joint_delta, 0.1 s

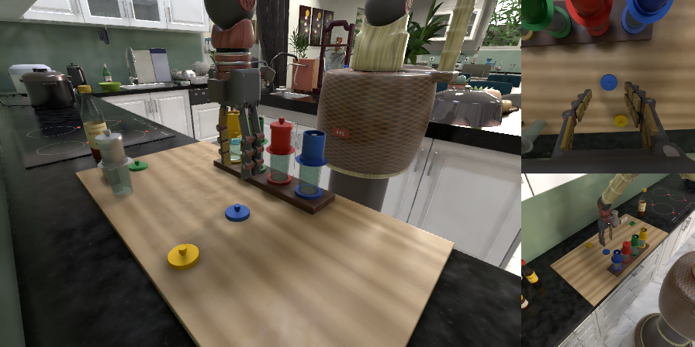R joints -3 33 34 76 0 39 2, 663 38 139, -1 0 -100, -3 100 0, 69. Torso joints 419. Camera 952 423 341, -61 -66 -43, -74 67 1

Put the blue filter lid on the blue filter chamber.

R499546509473501464500500
